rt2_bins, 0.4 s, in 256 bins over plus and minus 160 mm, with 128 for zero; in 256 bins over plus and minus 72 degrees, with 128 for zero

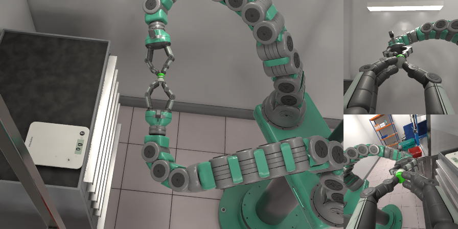R 566 -359 199, 22 92 -31, 90 -31 -29, 5, tips 0 -12 144, 12 9 145, -12 11 146. L 581 -310 179, -35 -87 35, -93 36 -3, 8, tips 0 12 144, 12 -14 145, -12 -12 145. Camera 913 500 1419, -23 -47 -85, -94 33 7

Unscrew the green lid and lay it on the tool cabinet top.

0 127 127 129 101 73 155 255 128 128 128 128 128 128 128 128 128 128 128 128 128 128 128 255 128 128 128 128 128 128 128 128 128
